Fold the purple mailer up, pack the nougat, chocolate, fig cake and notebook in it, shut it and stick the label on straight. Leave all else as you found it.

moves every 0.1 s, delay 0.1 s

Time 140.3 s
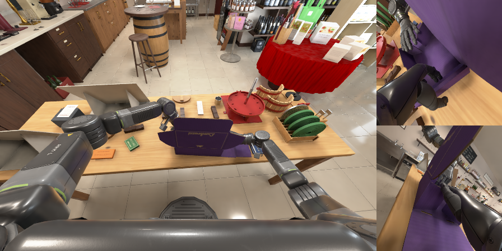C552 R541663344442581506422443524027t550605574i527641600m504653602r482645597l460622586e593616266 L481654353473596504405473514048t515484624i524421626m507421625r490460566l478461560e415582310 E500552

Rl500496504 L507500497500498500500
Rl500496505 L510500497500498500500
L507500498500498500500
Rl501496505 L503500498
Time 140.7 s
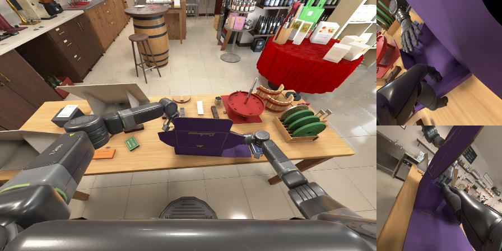C552 R541663344442581506422443524027t550605574i527641600m504653602r482645597l460623585e593616266 L484654353473596503405472511048t515484624i523422626m507421625r490460566l478461560e416583310 E500552

Rl501496504
Li501499500
hold
hold
Rl501496505
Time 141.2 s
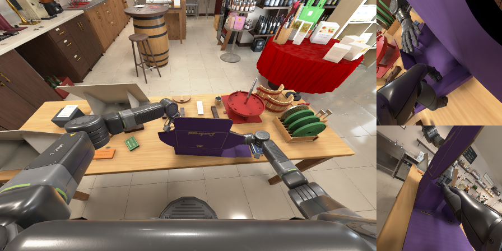C552 R541663344442581506422443524027t550605574i527641600m504653602r482645597l460623585e593616266 L484654352473596503404473511048t515485624i524421625m507421625r490460566l478461560e416583310 E500552

hold
Rl500496504 L499499499t500501501
Lm499500500
hold
Rl500496505 Lt500499500
Li500501500m500501500
Rl500496504
Rl501496504
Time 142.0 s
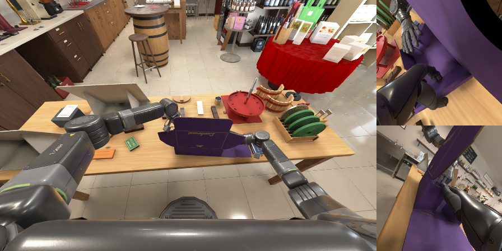C552 R541662344442581506422443524027t550605574i527642600m504653602r482645597l460623585e593616266 L484654352473596503404473511049t515486625i524421625m506421625r490460566l478461560e416583310 E500552

Lt501492499i499504499m500504499r500500499l501500499
Rl500496504 L498499499r500500498l501500498
L497499500500500499500t500492499i500504500m500504499
Rl500496505 L496498500t500493499i500505500m500505499r500500498l500499498
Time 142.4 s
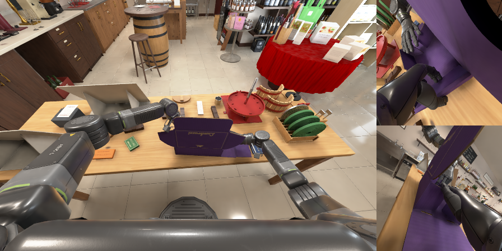C552 R541663344442581506422443524027t550605574i527642599m504653602r482645597l461622585e593616266 L484654352473596503404473511043t515482624i523423625m506423625r490460565l479461559e416583310 E500552

Rt501500501 L496498500500500498500t500493499i500506499m500505499
Rl500496504 L496498500500500498500t500492499i500507499m500506499r500500498
Rl500496504 L496498500500500498500t500492499i500506500m500505500l500500499
Rt498499501 L496498500t500491499i500506500m500506500
